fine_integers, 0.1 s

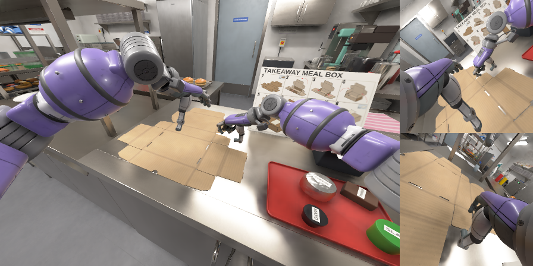R 660 0 920, 7 14 -99, 40 90 16, 32, tips 16 15 108, 16 79 109, 6 44 75, -10 40 66. L 559 119 1062, 14 -6 -99, -90 41 -15, 96, tips 15 27 113, 21 -121 113, 4 -123 114, -13 -125 110. Base. Head 13 36. Camera 189 19 1272, 79 18 -58, 22 -98 0
66003,-1,91964,6444,30296,2405,3151,1623,1489,10816,1573,7914,10919,601,4366,7467,-1009,3987,6605,55939,11904,106185,-16430,25696,-1979,9600,1525,2733,11338,2091,-12091,11325,390,-12287,11353,-1262,-12519,10995,0,0,0,2194,6200

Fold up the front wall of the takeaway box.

65987,-9,91965,6464,30256,2408,2695,1523,1889,10816,1573,7414,10719,601,4366,7267,-1009,3987,6505,57173,11953,104889,-14141,26830,-2081,9600,1525,2333,11639,2091,-11791,11525,390,-12187,11453,-1270,-12578,10927,-17,-27,-2,2199,6199
